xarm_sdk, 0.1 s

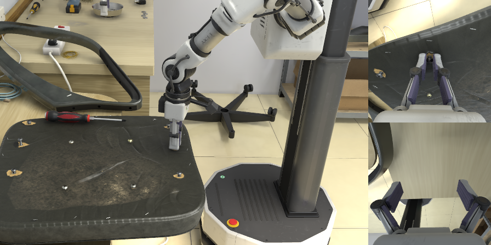R 679 -248 239, 0 0 -100, 0 -100 0, 96. L 437 465 94, 0 0 -100, 28 96 0, 12. Camera 516 1561 767, -8 -87 -49, -100 6 5
right.set_servo_cartesian([679.5, -247.5, 239.4, 179.8, 0.1, -0.1])
right.set_gripper_position(850)
left.set_servo_cartesian([437.1, 465.0, 94.4, 179.7, 0.1, 163.9])
left.set_gripper_position(107)

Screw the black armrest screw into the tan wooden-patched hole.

right.set_servo_cartesian([679.5, -247.8, 239.3, 179.9, 0.1, -0.1])
left.set_servo_cartesian([436.8, 465.0, 94.1, 179.8, 0.0, 182.1])
left.set_gripper_position(239)
